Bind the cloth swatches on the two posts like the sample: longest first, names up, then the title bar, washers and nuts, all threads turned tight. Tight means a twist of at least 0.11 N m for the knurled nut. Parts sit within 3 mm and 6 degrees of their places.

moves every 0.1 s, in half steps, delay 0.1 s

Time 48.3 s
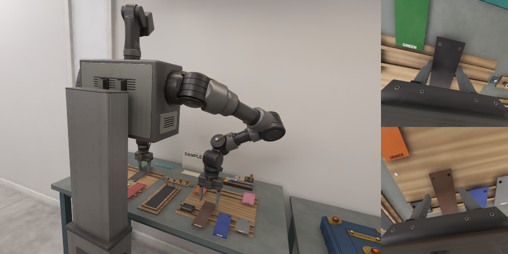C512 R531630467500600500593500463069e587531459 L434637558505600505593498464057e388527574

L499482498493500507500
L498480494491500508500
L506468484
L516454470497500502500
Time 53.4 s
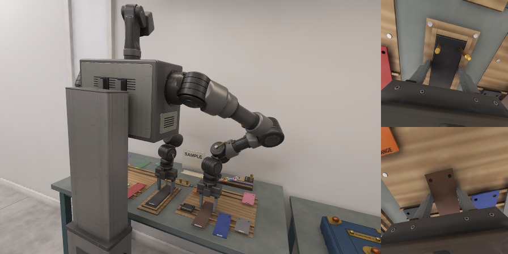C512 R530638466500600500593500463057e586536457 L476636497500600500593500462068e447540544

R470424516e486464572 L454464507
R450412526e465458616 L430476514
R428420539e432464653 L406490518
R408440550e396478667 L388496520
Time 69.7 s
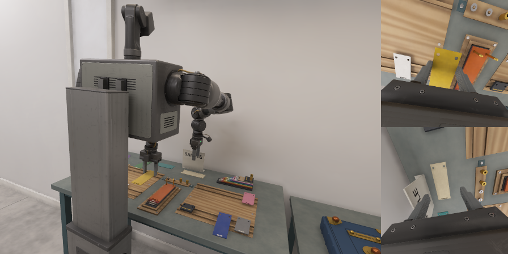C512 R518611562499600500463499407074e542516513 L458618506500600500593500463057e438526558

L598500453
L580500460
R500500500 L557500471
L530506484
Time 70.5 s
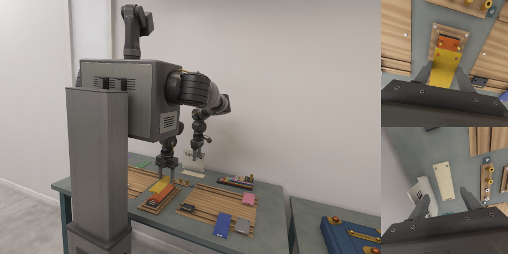C512 R518613563500600500462500408074e541517513 L476620497500600500593500463057e451528547

hold
hold
R499514498500502500500 L503498512
R498532497 L509498523
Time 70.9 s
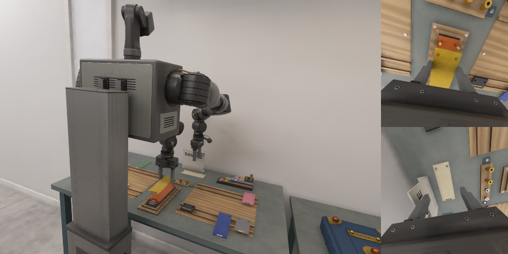C512 R518613563500600500461500408074e541518513 L476620498500600500593500463057e450528547

R498558497500502500500 L511500527
R499574498 L509504520
R499584498 L505508511
R499582498 L501512504
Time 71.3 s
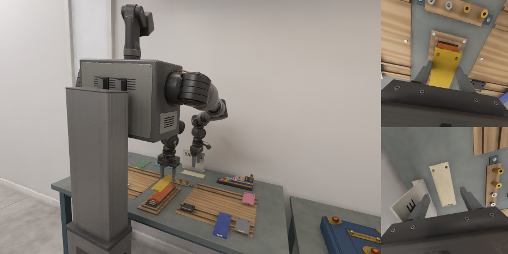C512 R518627563500600500461500408074e535527513 L478621502500600500593500463057e449527549

R499572498 L500516500e502504496
R500558500 L500524500
R501540502 L499536498
R498524501 L499548498
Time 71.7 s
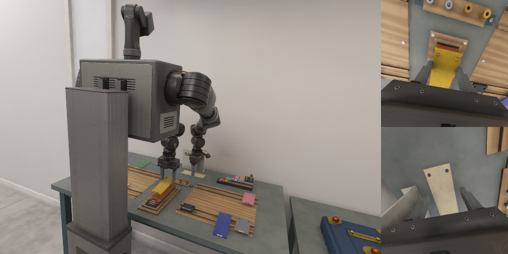C512 R518639562499600500461500408074e526536512 L478626502500600500593500463057e449530548

R500510500 L500544500
L500530500
L500514500
R500500500
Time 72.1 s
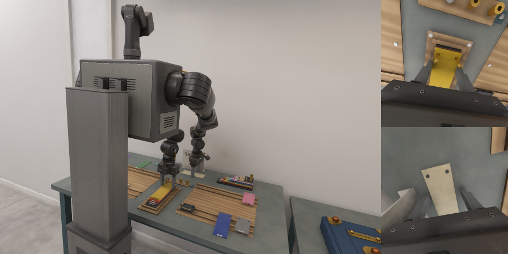C512 R518641562500600500461500408074e525537512 L478633502500600499593500463057e447534547

hold
R500500500500500500473 L500502500502500499511
hold
R500500500
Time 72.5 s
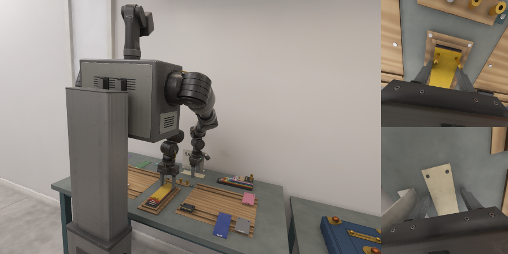C512 R518641563500600500461500408071e525537512 L478633502500600500593500463060e447535546

hold
hold
hold
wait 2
L499480498
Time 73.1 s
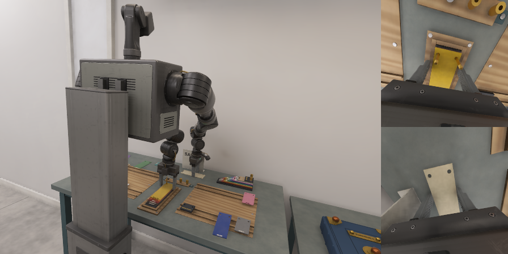C512 R518641563500600500461500408057e525537512 L478633502500600500593500463068e448535546

L498456501
L493428512
R499498498 L486414526
R498482497500498500500 L473416550
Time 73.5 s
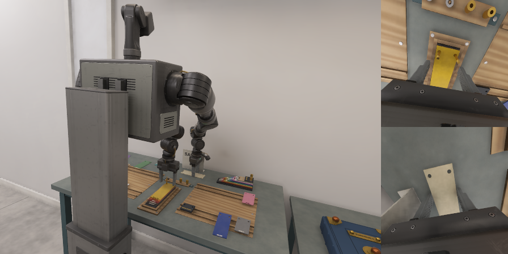C512 R518641562500600500461500408057e525537512 L477623504501600500593500463068e447526551

R494460492500494500500 L461434570
R485430478500484500500e572442499 L450462587
R474414462500474500500 L446484595
R463414443498460501500 L441496598e410474559
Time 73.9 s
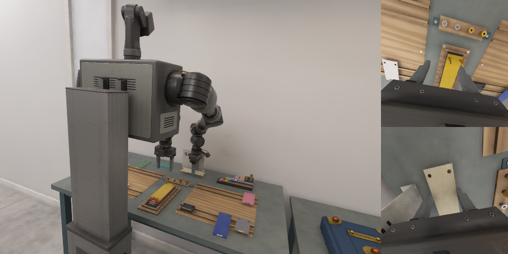C512 R517633561500600501465501406057e534531512 L470612516501600500593500463068e438518560

R453428428498450501500 L440500601
R444454414497440499500 L442500600
R439478406499436498500 L443500601
R436494403498432501500e504492499 L443500601
